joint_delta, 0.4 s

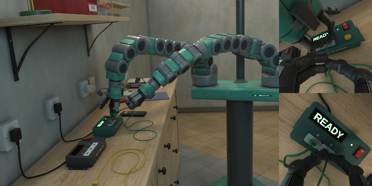R joints 14 26 1 1 -9 31 108, 820 -476 869, 5 -18 -98, -56 -82 12, 43, tips 0 -3 144, 12 103 128, -12 11 146. L joints -54 24 15 7 33 13 -3, 788 -400 907, 39 -68 -62, -88 -8 -47, 0, tips 0 7 130, 12 -3 130, -12 -2 132. Camera 1986 239 1279, -88 -42 -22, -42 91 -8

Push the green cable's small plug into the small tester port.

R499499502503501497500485t500508496i500500500m500478489 Lt500497498i500501500m500504498
